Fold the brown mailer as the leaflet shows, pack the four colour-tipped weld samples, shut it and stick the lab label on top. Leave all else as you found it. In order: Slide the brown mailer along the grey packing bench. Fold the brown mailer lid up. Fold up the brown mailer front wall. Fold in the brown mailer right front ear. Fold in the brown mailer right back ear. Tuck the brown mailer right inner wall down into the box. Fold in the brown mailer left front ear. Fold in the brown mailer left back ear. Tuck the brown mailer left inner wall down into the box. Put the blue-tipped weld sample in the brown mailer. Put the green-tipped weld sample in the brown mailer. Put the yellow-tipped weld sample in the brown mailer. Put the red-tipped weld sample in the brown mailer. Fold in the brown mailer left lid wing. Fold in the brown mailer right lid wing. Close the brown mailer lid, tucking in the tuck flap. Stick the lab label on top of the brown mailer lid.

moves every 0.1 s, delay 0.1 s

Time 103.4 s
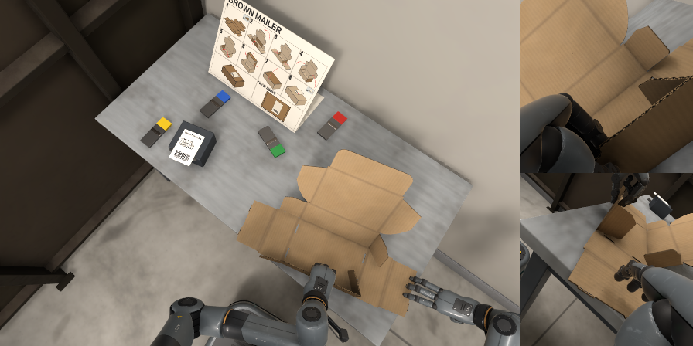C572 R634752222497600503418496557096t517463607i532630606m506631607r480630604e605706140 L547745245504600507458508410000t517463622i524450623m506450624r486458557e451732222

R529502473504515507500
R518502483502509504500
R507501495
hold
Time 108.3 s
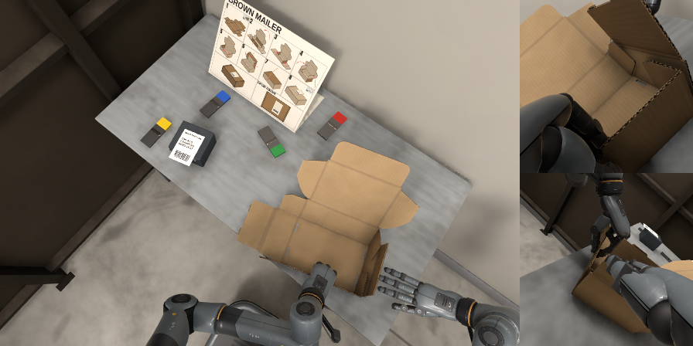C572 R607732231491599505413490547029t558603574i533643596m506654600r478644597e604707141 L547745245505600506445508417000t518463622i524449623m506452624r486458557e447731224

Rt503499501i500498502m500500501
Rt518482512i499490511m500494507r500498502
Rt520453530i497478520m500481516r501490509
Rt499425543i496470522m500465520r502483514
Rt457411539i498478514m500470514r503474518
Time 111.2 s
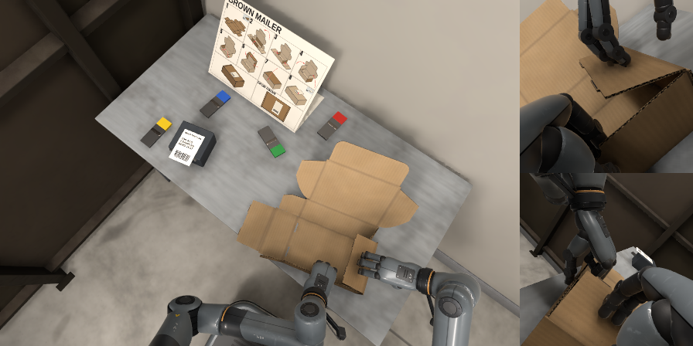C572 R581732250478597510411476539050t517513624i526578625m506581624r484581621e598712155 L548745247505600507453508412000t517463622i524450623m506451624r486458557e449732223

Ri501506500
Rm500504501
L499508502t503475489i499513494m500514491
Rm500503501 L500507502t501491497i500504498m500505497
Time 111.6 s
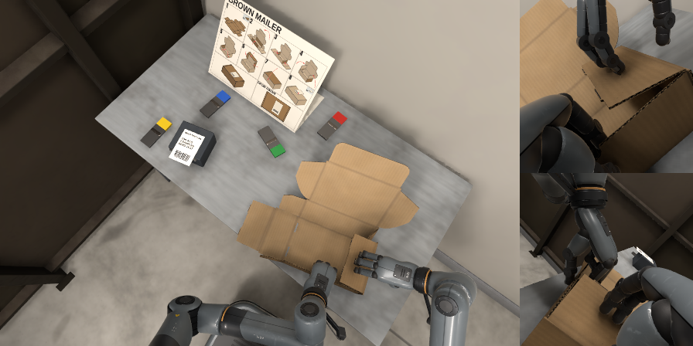C572 R581732250478597510411476539054t517513624i527583624m506582624r484581621e597712155 L548745247505600507453508412000t517463622i524449623m506451624r486458557e449732223

L500505502t500501500i500499500m500499500
Ri500500501 L500503502t500501500m500499500
Ri500499501 L500502502500500501500t500501500i500498500m500498500
Ri500498500m500502501 L500500501t500501500i500498500m500498500
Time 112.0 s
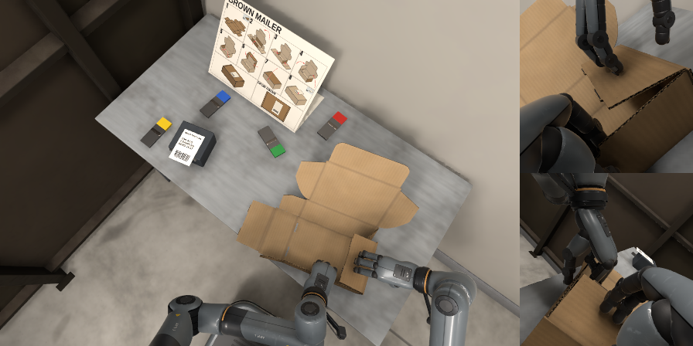C572 R581732250478597510411476539054t517513624i527584625m506583625r484581621e597712156 L548745247504600506453507412001t517466622i524448623m506449624r486458557e450732223

R500503500500500500500 L500497501t500505500i501493500m500493500r500501501
Ri500498500m500501501 L500486501t500513501i501487501m500484500r500501505
Ri500499500m500500501 L500474501t500517501i502482501m500480500r500502506
L501469504t500512501i501485501m500484500r500501506e514495509
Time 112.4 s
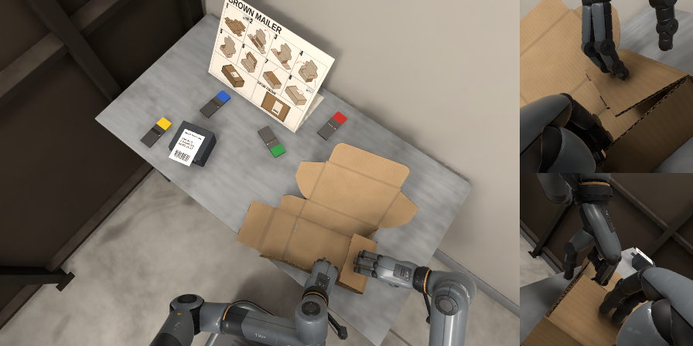C572 R580732250477597511411475539053t517513624i527582625m506583625r484581621e597713155 L548739247504600507453508412027t517477623i525435624m506434624r487459561e452731224

L503469511501499500500t500505500m500491500r500501505e516493512
L506470521502499499500t500499500e517492514
Rm500499500 L508472531502499499500t500499500r500500502e517490517
L510473537503498499500i500499500e517488519
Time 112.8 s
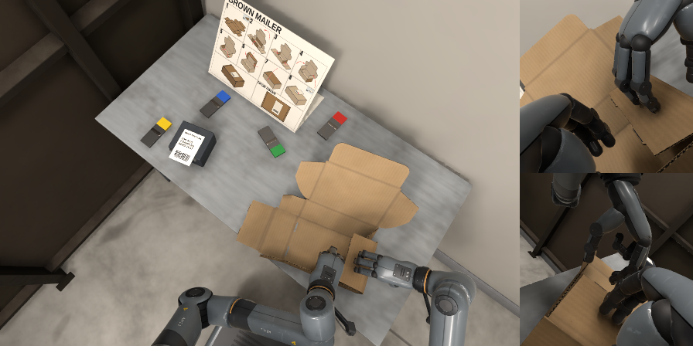C572 R580732250477597511411475539053t517513624i527581625m506583625r484581621e597713155 L550726256505599509454510412039t517482623i526426625m506425624r487460566e459728230

L511473539504498498500e516486520
Rm500499500 L511473540504498498500e515484519
L511473540504498498500e515483519
Rm500498500 L511473540504498498500e514482519
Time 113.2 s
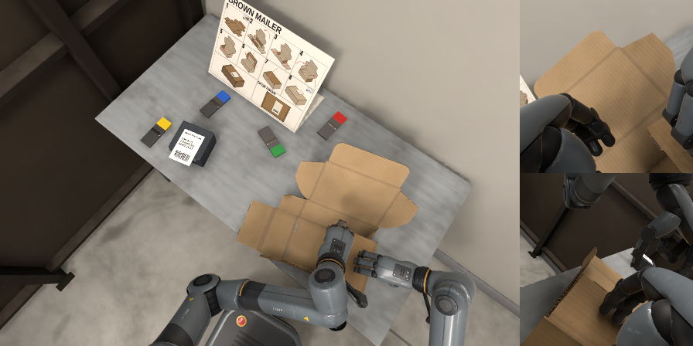C572 R580732250478597511411475539053t517513624i527581625m506582625r484581621e597712155 L555714273507599514457516411040t517482623i526425625m506425624r487460566e467721239

L511473540504498498500
L511472540504498498500
L511473540504499498500
L511473540504499498500
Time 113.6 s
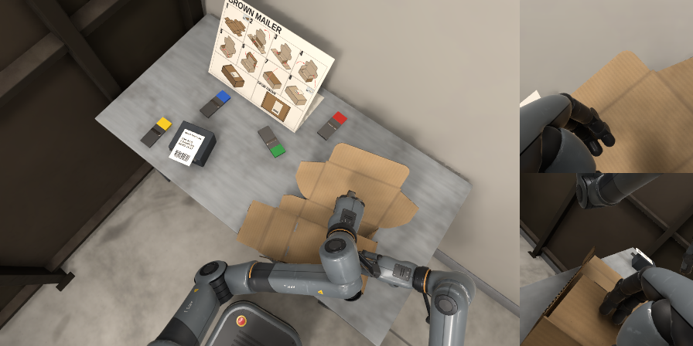C572 R580732250477597511411475539053t517513624i527581625m506582625r484581621e597713155 L560702291508598520459521411040t517482623i526425625m506425624r487460566e473712246

Rm500497500 L511474540504498498500
Ri500499500 L512476541504498498500
L513481542503499498500
L515489543502499498500
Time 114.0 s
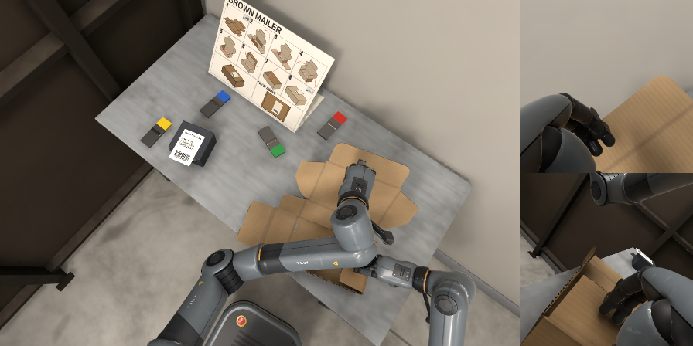C572 R580732250477597511411475539052t517513624i527581625m506581625r484581621e597713155 L566692309510597524462526411040t517482623i526425625m506425624r487460566e480701253

L517497544502499499500e511474511
L516504541
L514510536
L510518524
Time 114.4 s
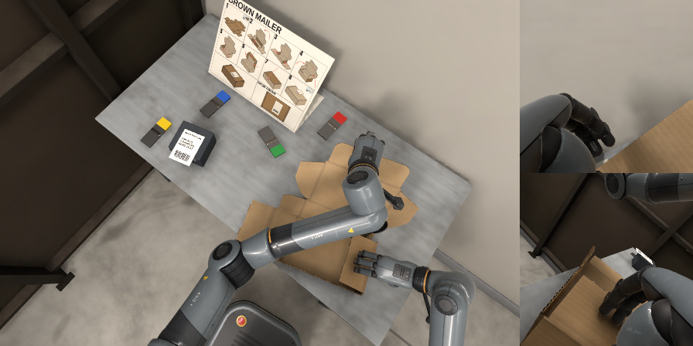C572 R580732250477597511411475539052t517513624i527581625m506581625r484581621e597713155 L573693326510596525463527411040t517482623i526425625m506425624r487460566e485691256

L505526513
L502531505
L500529499
Rm500498500 L494514486
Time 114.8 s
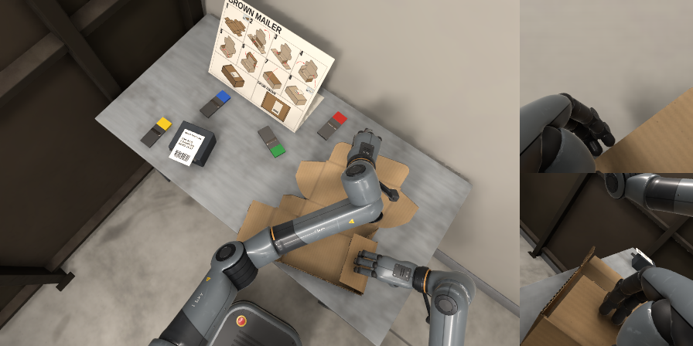C572 R580732250477597511411475539052t517513624i527581625m506581625r484581621e597713155 L574704329511596525463528411040t517482623i526425625m506425624r487460566e485694254

L489496473
L486486468
L486484467
L487483467
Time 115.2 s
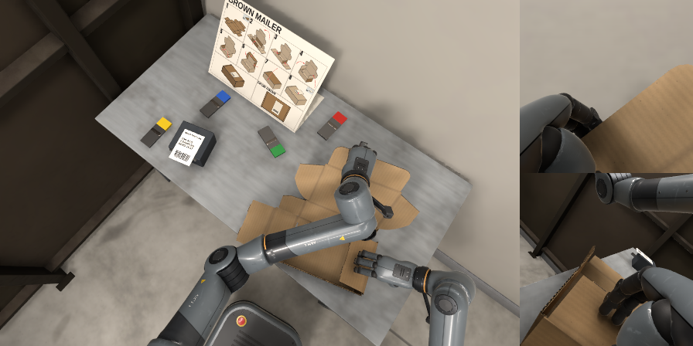C572 R580732250477597510411475539051t517513624i527580625m506580625r484581621e597713155 L569700317512596526463529412041t517482623i526424625m506425624r487460566e479701252

L487483467e492508498
Ri500501500 L487484467i500502500
L487485467r500500501
Ri500501499 L486487466
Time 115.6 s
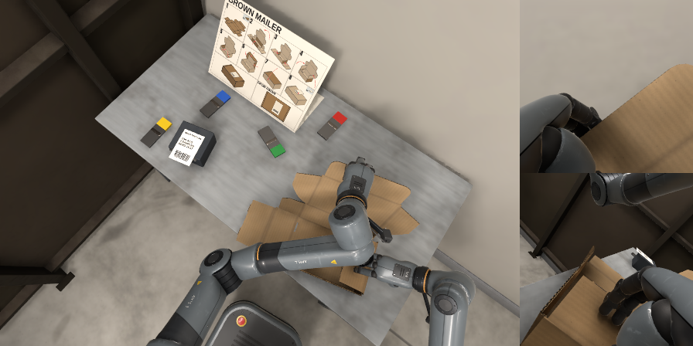C572 R580732250477597510411475539052t517513624i527581625m506580625r484581621e597713155 L563693303511596526463529411041t517482623i526424625m506425624r487460566e476705251

Rm500499500 L486489465i500502500
Ri500499500 L486491465i500502500
Ri500500501 L486493465r500499500
L488495468
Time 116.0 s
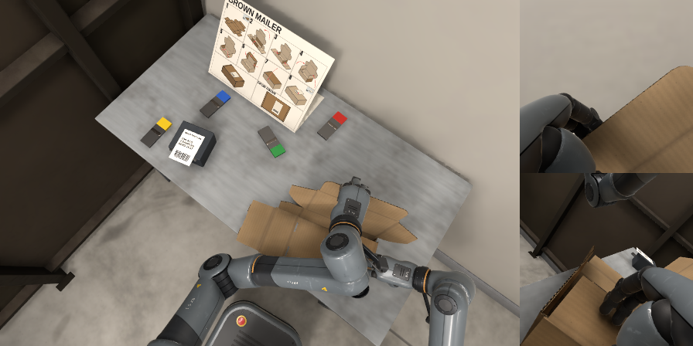C572 R580733250478597510411475539051t517513624i527581625m506580624r484581621e597713155 L557689288511596526463528412040t517482623i526426625m506425624r487460567e475710248

Rm500501500 L490497473e498505497
L492499478i500499500
L493499483
L493499484
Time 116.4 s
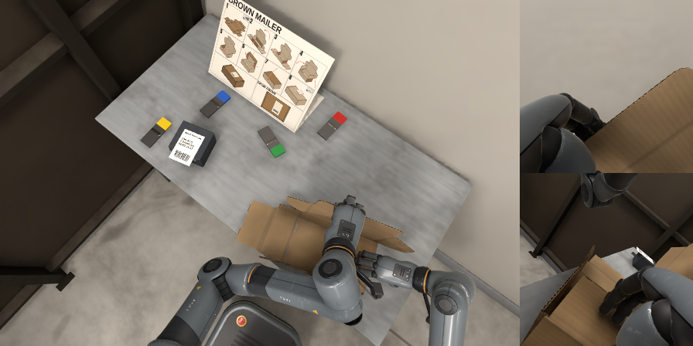C572 R581733250478597510411475539052t517513624i527582625m506581624r484581621e597713155 L553688278511596526463528412040t517482623i526425625m506425624r487459567e474712246

L494500485
Ri500498499 L497501491
L499500497
hold
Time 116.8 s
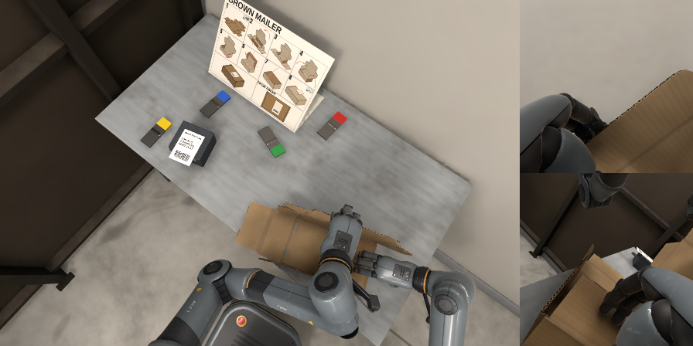C572 R581733250478597510411476539052t517513624i527580624m506581624r484581621e597713155 L551688274511596526463528411040t517482623i526425625m506425624r487459567e474713245

hold
Ri500501501 Li500501500
hold
L499499499
hold
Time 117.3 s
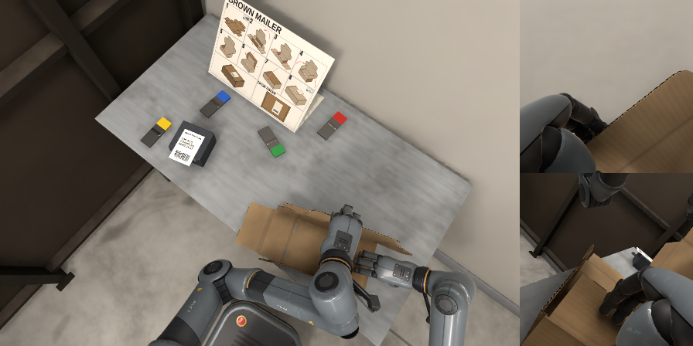C572 R581733250478597510411476539052t517513624i527581625m506581624r484581621e597713155 L551688274511596526463528411040t517482623i526425625m506425624r487459567e474713245

hold
L500500500
hold
R499501501
R495503504499498498500
R491506508498496496500i500500499
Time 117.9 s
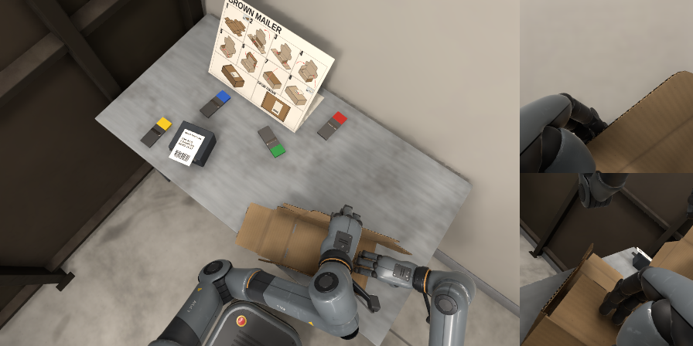C572 R580733250478597510411476538052t517513624i527581625m506581624r484581621e597712156 L551687274511596526463528411040t517482623i526425625m506425624r487459567e474713245

R492509507498497495500
R494510504499499495500
R496511501499500496500
R497512500498500496500i500500501
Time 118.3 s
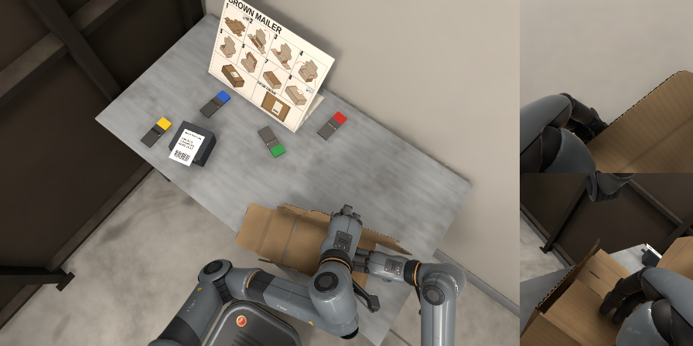C572 R578736253484598507408483536051t517513624i527581624m506580624r484581621e597712159 L551688274511596526463528411040t517482623i526425625m506425624r487459567e474713245

R497512500498500495500
R498512501498500495500m500501501
R499512500498500495500m500501501
R499511500499500496500m500501501
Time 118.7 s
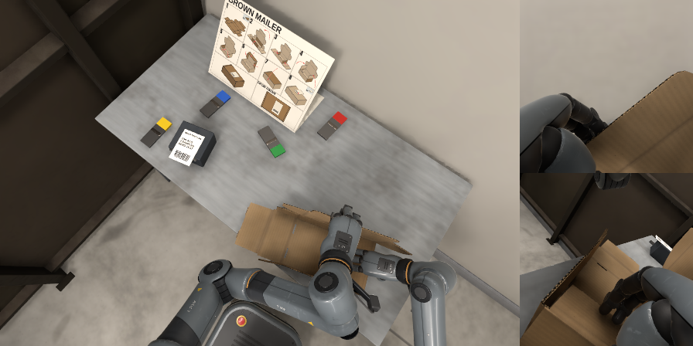C572 R577741253490599504407490536052t517513624i527581625m506581624r484581621e596712160 L551687274511596526463528411040t517482623i526425625m506425624r487459567e474713245

R500510500499500496500 Li500501499
R501509500498500496500
R501506500499500497500m500499500
Li500501500
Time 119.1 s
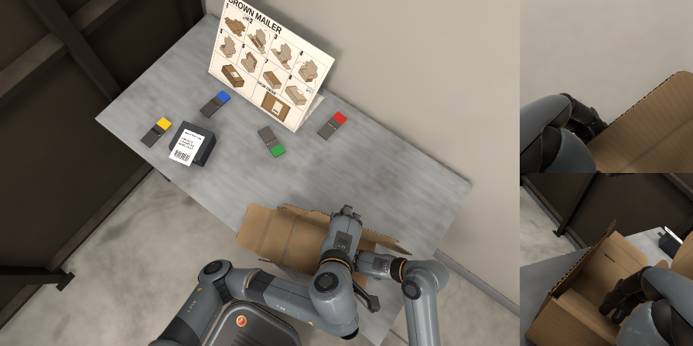C572 R577745253496600501407496536053t517513624i527581625m506582625r484581621e596712160 L551688274511596526463528411040t517482623i526425624m506425624r487459567e474713245

hold
Ri500500499m500499500
R501502500500500499500t500503500r500497500
R501508500499500498500t500505500r500495500
R502514499498500497500i500500501r500495500
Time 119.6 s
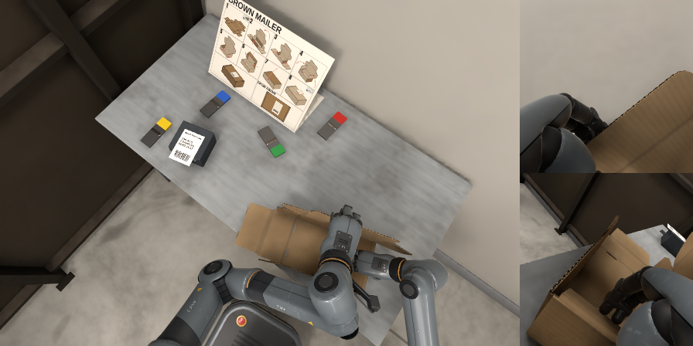C572 R577746253497600501407497536051t517514624i527581624m506582625r485580621e596712160 L551688274511596526463528411040t517482623i526425624m506425624r487459567e474713245

R503512499499500497500t500504500i500500501r500495500 Li500501500
R503508499t500504500r500501500 Li500501500
R503505498t500504500 Li500501501
R503503498t500504500
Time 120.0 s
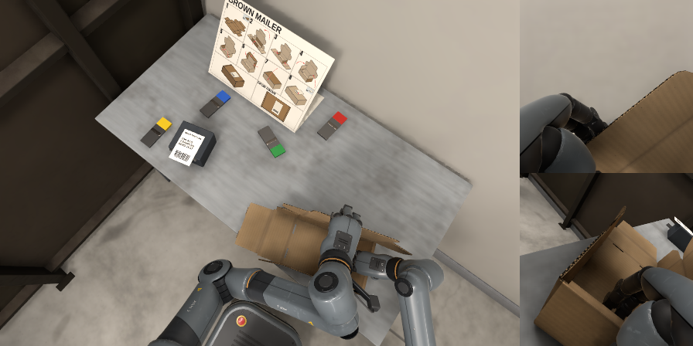C572 R578750252500600500407500536046t517519624i527581625m506581625r485577621e596713159 L551688274511596526463528411040t517482623i526425624m506425624r487459567e474713245

R503501499t500504500
R504501499t500504500
R504500499t500504500
R503500499t500499500
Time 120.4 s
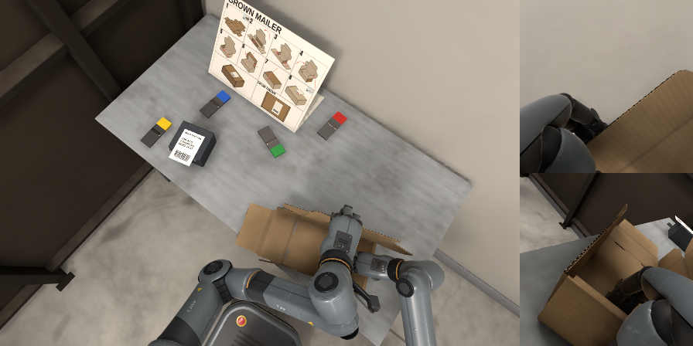C572 R580751252500600500407500536042t517523624i527582625m506581625r485579621e596713159 L551687274511596526463528411040t517482623i526425625m506425624r487459567e474713245

R503499499t501513497i499492499m500495499r500498500
R503499499t502528490i499483497m500490497r500496499 Li500500499
R503499499t504538484i498477496m500487497r500494499
R503499498t503528487i499481496r500494499 Lr500501500
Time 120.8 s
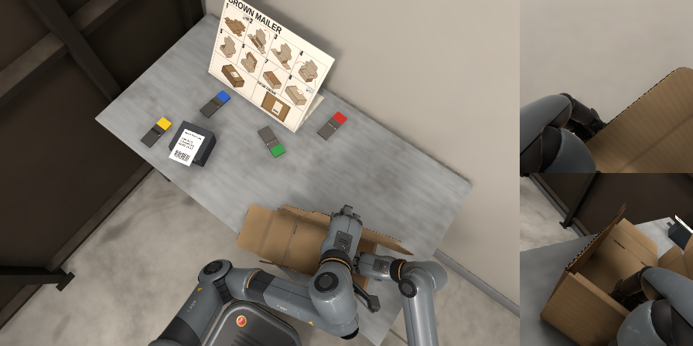C572 R581751251500600500407500536024t517535621i526575624m506576624r485576621e596712159 L551688274511596526463528411040t517482623i526426625m506425624r487459567e474713245

R503499498t504527487i498478494m500488497
R503499499t504526488i498478494m500488497r500494499
Rt504525489m500489498r500495500
R501499500t503518492i499484495m500492499
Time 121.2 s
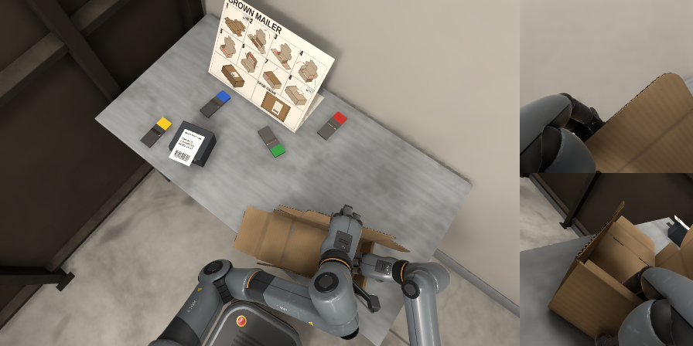C572 R582751251500600500407500536004t517546618i525566623m506567622r485570620e597712158 L551687274511596526463528411040t517482623i526425624m506425624r487460567e474713245

Rt503519491i499482494m500491498r500497500
Rt504520490i499481494m500490497r500496499
Rt504521490m500490497r500496499
Rt504522489m500490496
